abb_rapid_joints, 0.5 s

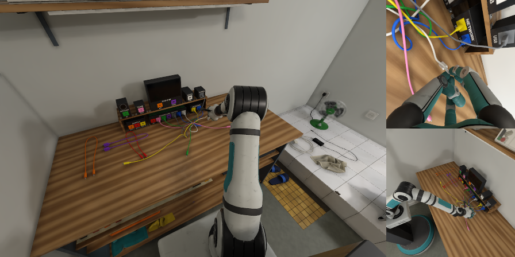R joints 30 39 93 82 17 -23, 748 -307 83, 73 -8 -68, 7 -98 19, 24, tips 0 28 100, 8 -2 146, 9 13 147, -9 13 147, -9 -2 146. Torso joints 583. Base. Camera 18 151 735, 67 -30 -68, -41 -91 0
MoveAbsJ [29.7,39.5,93.0,82.0,17.5,-23.2], vmax, fine, tool0;
g_MoveTo 23.9;
Set_thumb [0.0,27.8,99.6];
Set_index [7.7,-2.4,146.3];
Set_middle [9.2,13.0,147.2];
Set_ring [-9.4,13.0,147.1];
Set_little [-8.9,-2.3,146.4];
Set_torso [583.4];
Set_base [0.0,0.0,0.0];

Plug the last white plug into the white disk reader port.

MoveAbsJ [28.0,37.6,91.4,32.5,13.4,20.5], vmax, fine, tool0;
g_MoveTo 23.5;
Set_thumb [0.0,27.7,99.0];
Set_index [3.7,-1.5,144.2];
Set_middle [9.4,12.7,147.1];
Set_ring [-9.5,12.8,147.0];
Set_little [-3.7,-1.5,144.3];
Set_base [0.0,0.1,0.0];
